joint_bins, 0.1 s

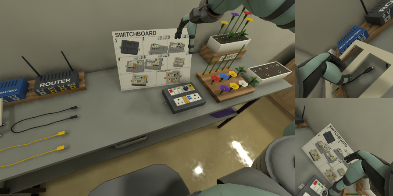R joints 84 89 -51 119 -127 95 -155, 487 -276 326, 0 0 -100, 100 0 0, 81, tips 13 -10 103, 18 89 104, 3 90 105. L joints 76 91 -97 78 100 -29 31, 540 564 86, 0 1 -100, -97 -23 0, 16, tips 13 -25 104, 17 -55 105, 3 -54 105. Torso joints 235. Base. Camera 139 -21 550, 55 -21 -80, -30 -95 4

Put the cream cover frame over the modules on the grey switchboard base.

128 128 128 128 128 128 128 255 128 128 128 128 128 128 128 128 128 128 128 128 128 128 128 128 5 128 128 128 128 128 128 128 128 128 128 125 112 126
